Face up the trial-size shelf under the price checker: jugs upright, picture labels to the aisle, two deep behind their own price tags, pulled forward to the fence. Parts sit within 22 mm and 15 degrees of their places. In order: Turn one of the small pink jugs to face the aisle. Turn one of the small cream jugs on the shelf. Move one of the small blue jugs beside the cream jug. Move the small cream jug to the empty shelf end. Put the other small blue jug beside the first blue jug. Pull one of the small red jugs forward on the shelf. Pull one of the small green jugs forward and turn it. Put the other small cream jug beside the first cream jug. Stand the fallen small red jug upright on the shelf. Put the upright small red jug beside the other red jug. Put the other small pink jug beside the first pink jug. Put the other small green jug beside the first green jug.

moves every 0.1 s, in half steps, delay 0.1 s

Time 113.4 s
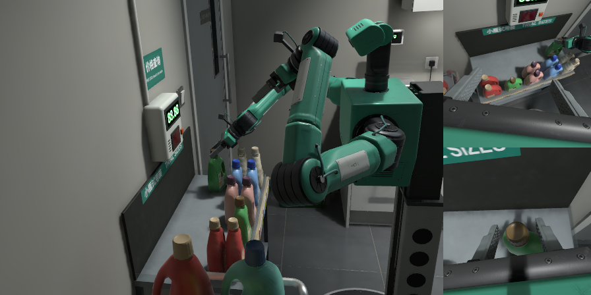C523 R478684667425566501502500600058e582615727 L528584536441567545561500579110e537608446

R502498501500500500460
R503498500502500501463
hold
R502498501500500500500
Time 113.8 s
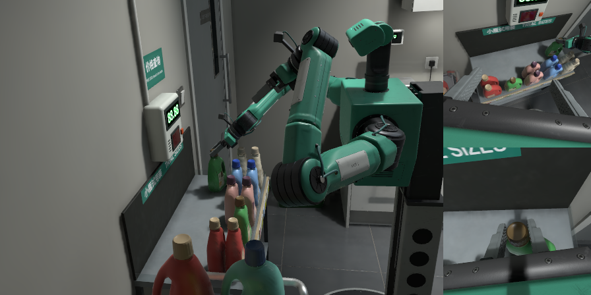C523 R478684667424565502502500600033e582615727 L528584536441567545561500579110e537608446

hold
hold
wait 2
R502486491
R501474477
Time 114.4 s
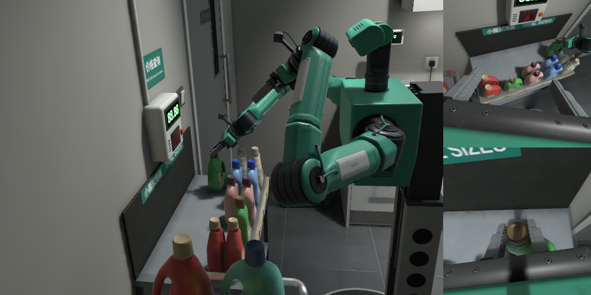C523 R478684667425566502502500600033e582615727 L528584536441567545561500579110e537608446

R498466446e465484479
R496468418e443486463
R492478394500496500500e426492448
R487486385500494500500e421496442
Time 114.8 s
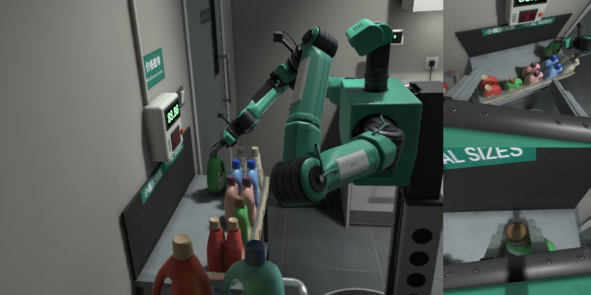C523 R477680658425566502502500600033e576613723 L528584537441567545561500579110e537608446

R482490381499488502500e424498439
R482492381500484503500e424500432
R482492381502482501500e430500431
R485494381500482500500e432500425
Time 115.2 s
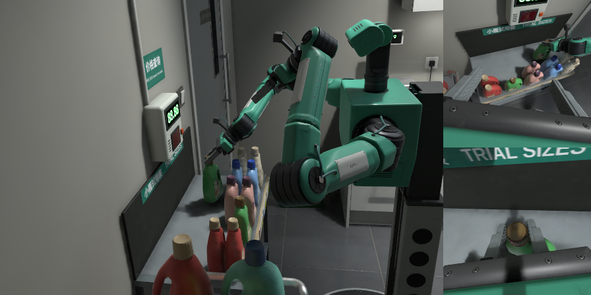C523 R472679630424565495493500600033e557612707 L528584536441567545561500579110e537608446

R491496380500482500500e438502425
R495494381500484500500e442504423
R501496381500486500500e446502421
R506496380500488500500e448506415
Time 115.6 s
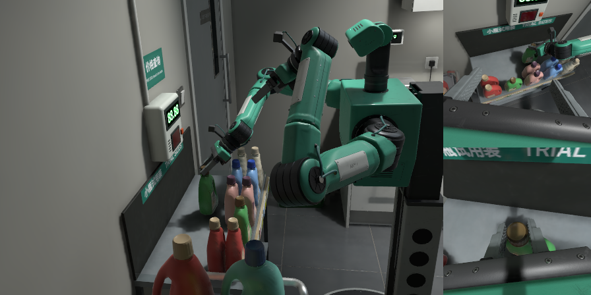C523 R469679605426566486481500598033e545613691 L528584536441567545561500579110e537608446

R512496382500490500500e454508417
R519494383500490500500e458508413
R534496388e464506415
R545498397e468508411
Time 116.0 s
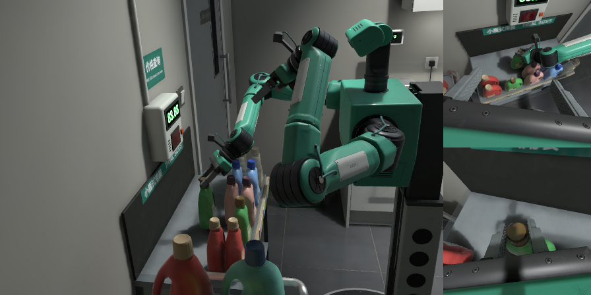C523 R471679580427566481474500597033e536614674 L528584536441567545561500579110e537608446

R554498410e475512421
R559502429500502500500e481512432
R556508455e489512457
R549516476500502500500e493516471
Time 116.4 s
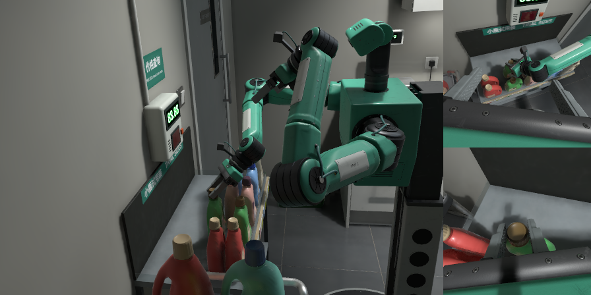C523 R480680563427566481475500597033e532616663 L528584536441567546561500579110e537608446

R529518493e496514486
R516520500
hold
R504502501
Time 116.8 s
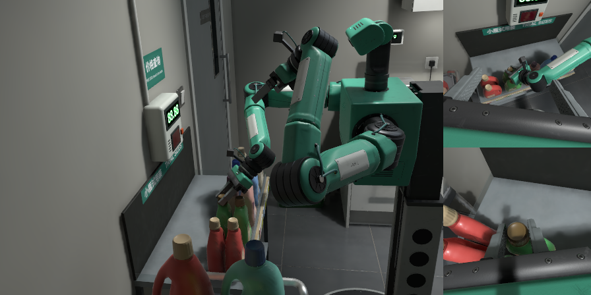C523 R487684560427565482476500597033e531619659 L528584536441567545561500579110e537607446

hold
R502502504
R503496503500500500500
hold
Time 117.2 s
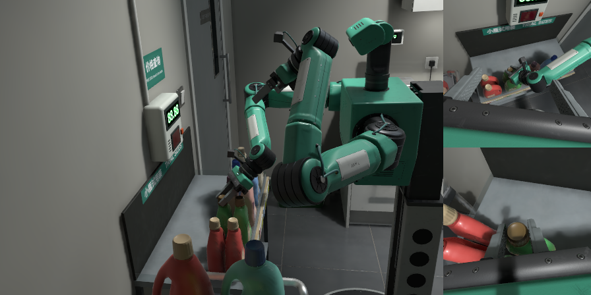C523 R487684559426565482476500597033e531619658 L528584536441567546561500579110e538608446

hold
hold
R504494501
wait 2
R503494503
R503494503500500500514
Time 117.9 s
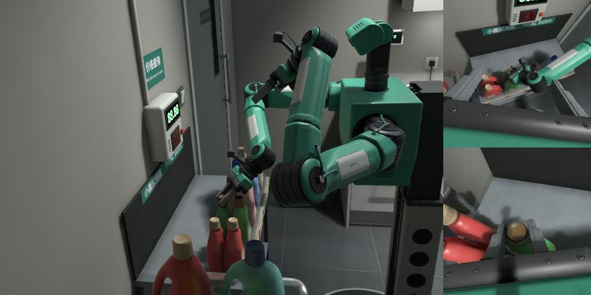C523 R487684559426565482476500597033e531619658 L528584536441567546561500579110e537608446

R503498503
hold
hold
hold
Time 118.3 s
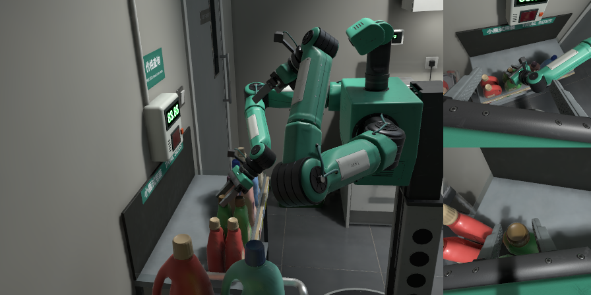C523 R487684560426565482476500597047e531619658 L528584536441567546561500579110e538608446

R506490502
R509476505
R518454513
R529436522e508458525
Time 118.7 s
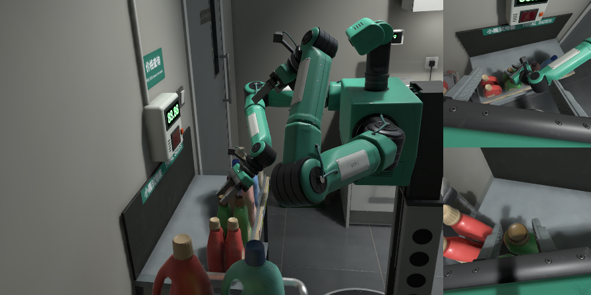C523 R488681560426565482476500597047e531618659 L528584536441567546561500579110e538608446

R539422538e515444538
R546416554e522442558
R550418568e529448571
R552420575500500497540e537448580
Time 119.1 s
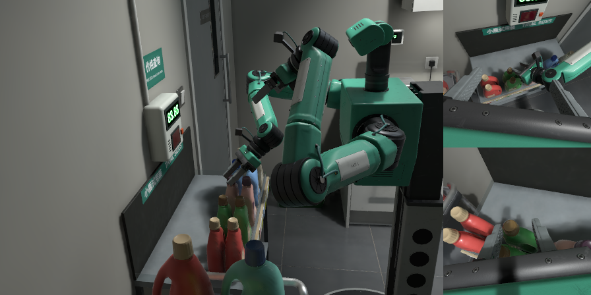C523 R496665568426565482476500597047e534607667 L528584536441567546561500579110e537608446

R552424578501498498540e544450584
R552424578500498500540e553450583
R554422576500496500537e560452587
R554422576501496498500e568454591
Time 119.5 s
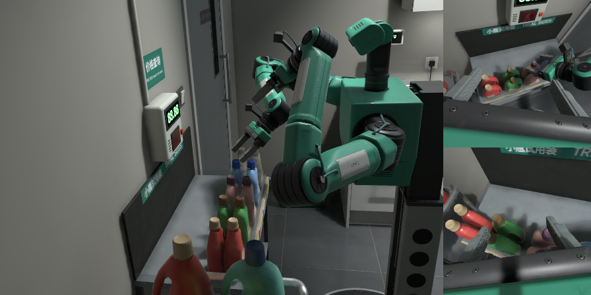C523 R506649584427565481475500597101e543597684 L528584536441567546561500579110e538608446

R551422576501494498500e576460587
R552422575500494500500e585466589
R554422576500494500500e593474588
R554422576500494500500e600480583
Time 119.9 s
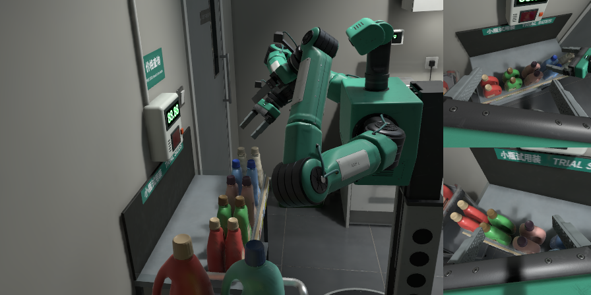C523 R518631601428566478470500595110e564586707 L528584536441567546561500579110e538608446

R552424575e601488579
R551422576501496498500e605496574
R552424578501498498500e607504569
R551424579e607510559
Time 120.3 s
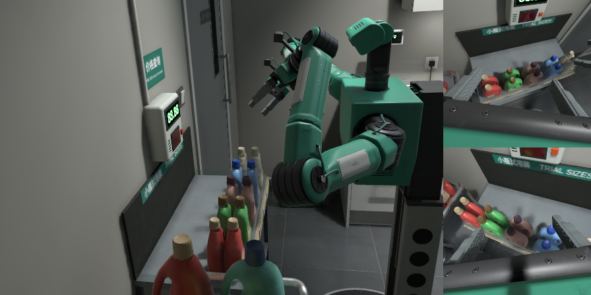C523 R528616617429566476468500595110e586585722 L528584536441567546561500579110e538608446

R551424579e605516552
R550424578
R549424575500502500500
R545426571
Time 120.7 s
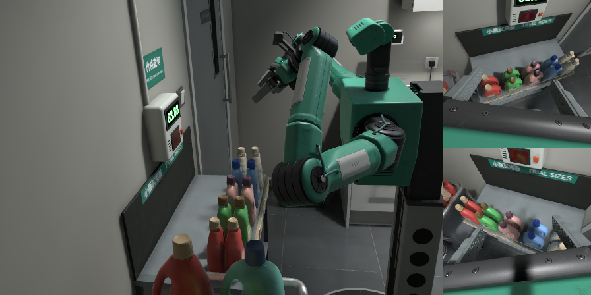C523 R538600633429566476468500595110e606589731 L529584536441567546561500579110e538608446

R540432562
R536438551
R530448538
R524458531
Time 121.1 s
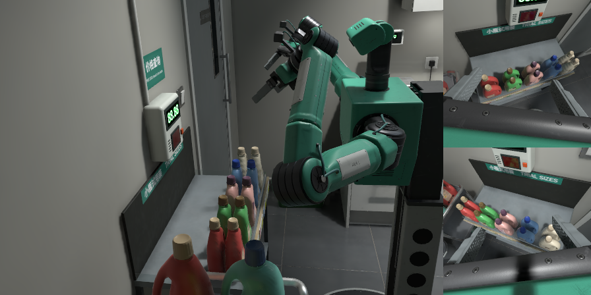C523 R545589643429566477469500595110e615592734 L528584536441567546561500579110e538608446

R516472518
hold
hold
hold
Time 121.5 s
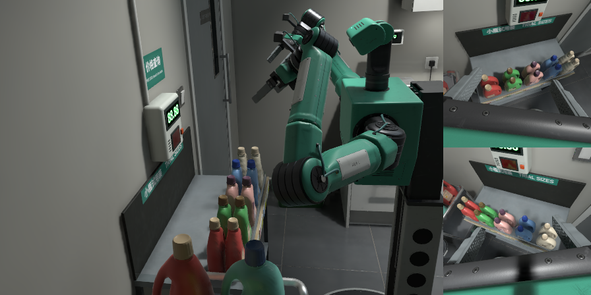C523 R547584647429566477469500595110e618593735 L528584536441567545561500579110e538608446

R503498500
hold
hold
hold
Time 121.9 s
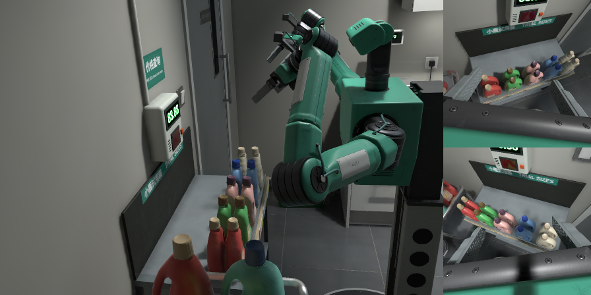C523 R547584647429567477469500595110e618593735 L528584536441567545561500579110e538608446

hold
hold
hold
hold
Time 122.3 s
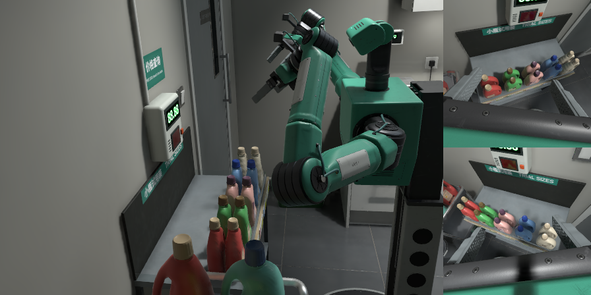C523 R547584647429566477469500595110e618593735 L528584536441567545561500579110e538608446

done
